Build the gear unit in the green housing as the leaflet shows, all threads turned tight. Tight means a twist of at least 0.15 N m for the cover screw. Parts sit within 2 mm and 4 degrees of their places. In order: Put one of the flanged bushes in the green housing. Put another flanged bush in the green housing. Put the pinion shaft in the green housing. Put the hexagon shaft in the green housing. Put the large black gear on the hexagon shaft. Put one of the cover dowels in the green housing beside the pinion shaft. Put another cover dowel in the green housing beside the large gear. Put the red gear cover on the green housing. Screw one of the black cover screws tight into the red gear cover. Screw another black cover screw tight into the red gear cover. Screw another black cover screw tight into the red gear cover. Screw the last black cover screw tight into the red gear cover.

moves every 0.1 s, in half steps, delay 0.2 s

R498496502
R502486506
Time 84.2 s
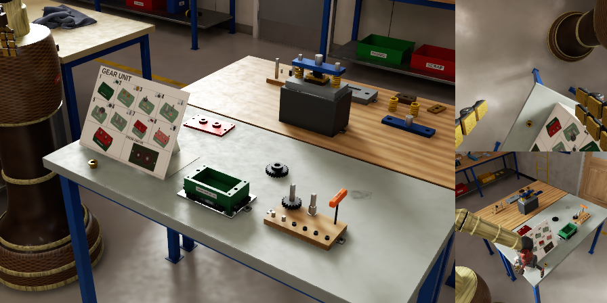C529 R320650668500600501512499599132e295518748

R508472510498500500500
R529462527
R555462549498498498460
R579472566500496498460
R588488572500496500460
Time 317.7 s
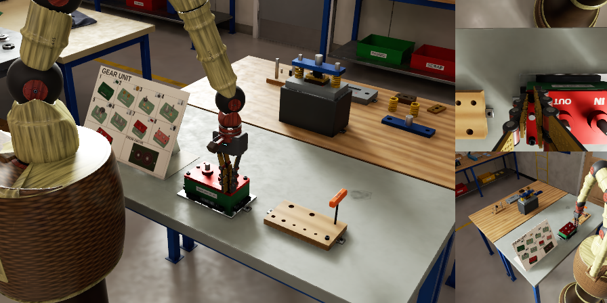C529 R503714589500600500419500558009e459550575

R496496500500536500500
R498496500500532500500
R498496500500528500500
R498496500500522500500
R498496500500516500500
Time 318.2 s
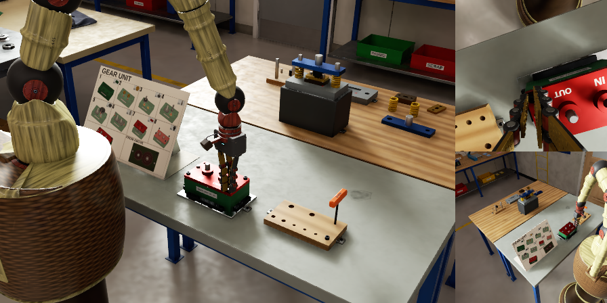C529 R503714589500600500440500580008e459550575

hold
hold
hold
R498496500502502498510
hold
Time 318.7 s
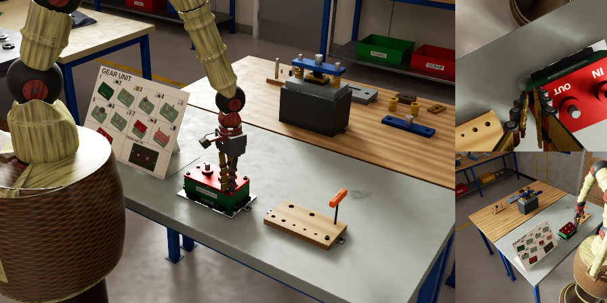C529 R503714589499600500449500586009e459550575

hold
hold
hold
R496498500
R496488500
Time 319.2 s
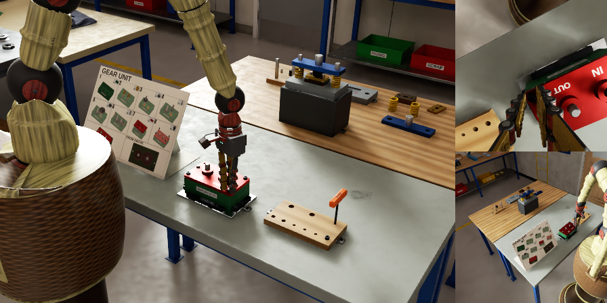C529 R503714589500600500449500586019e459550575

R498474498
R516464488500496500500
R545468471498490500500
R575480456498486500503
R595494446500484500500
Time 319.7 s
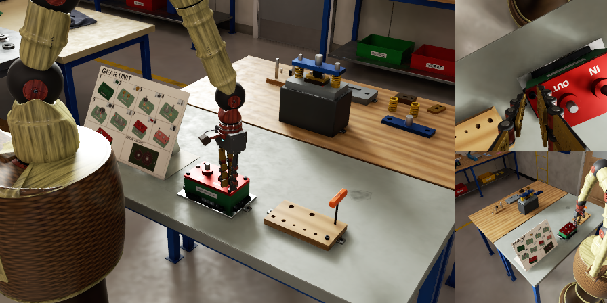C529 R504711588500600500449500586019e458548573

R601504442500484500500
R601510440500482498500
R597512442498482498500
R597512442498482498500
R597512442498482498500
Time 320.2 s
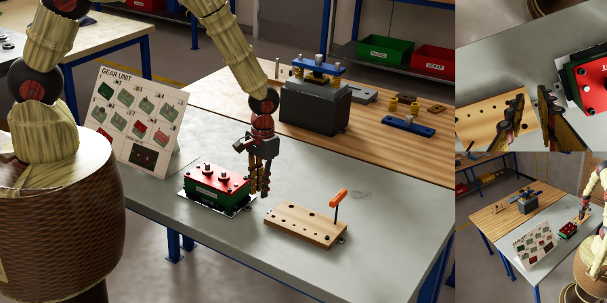C529 R527710575499600501438499578022e468554565

R597514442500482498500
R597518442500482498500
R597522444500482498500
R589528448498484498500
R577532456498486496500
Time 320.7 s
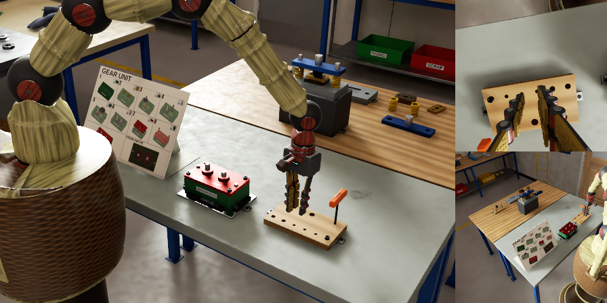C529 R553715561499600501426499567022e481568557

R553532467498490496500
R528528483
R510520494
R500510500
R496502500500500498500
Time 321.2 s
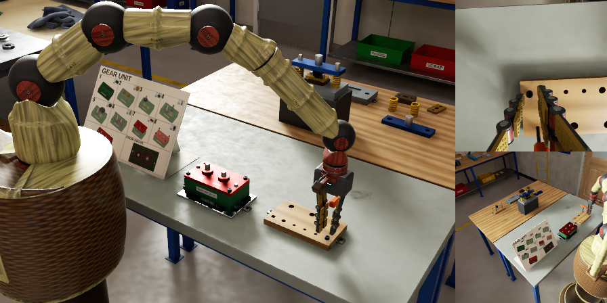C529 R570723551499600500419499559022e490585551

hold
hold
hold
R498506500
R498516502
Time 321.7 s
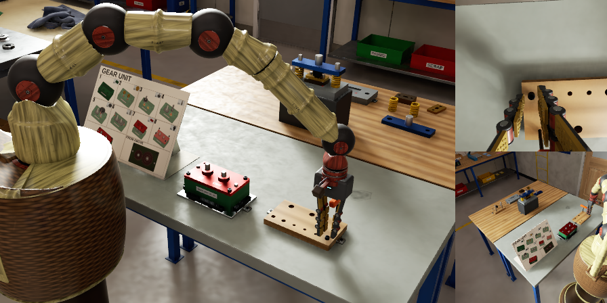C529 R571725551500600500419500559022e490586551

R498518502
R498510500
hold
R496500500
R496496500
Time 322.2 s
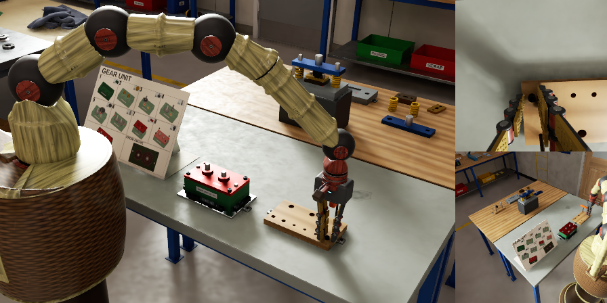C529 R571729551500600500419500559022e491589551

R496498500500500500478
hold
hold
hold
hold
R498496500
